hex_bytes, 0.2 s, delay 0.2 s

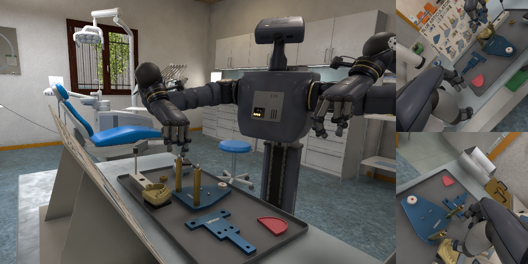R -53 180 633, 1 100 0, 71 0 -70, 24, tips 15 20 124, 15 74 125, 6 44 74, -10 40 66, -22 39 60. L 319 103 565, 0 100 0, 94 0 35, 40, tips 15 -19 125, 24 -74 125, 6 -75 125, -9 -40 66, -22 -39 59. Camera 330, 1 20 98, 100 -3 0

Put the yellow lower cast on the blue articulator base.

75B78F8C17FB7EF6DBC1B80080080080080080080080080080080080080080080080080080080080080096B800800800800800800800800800800800800800800800
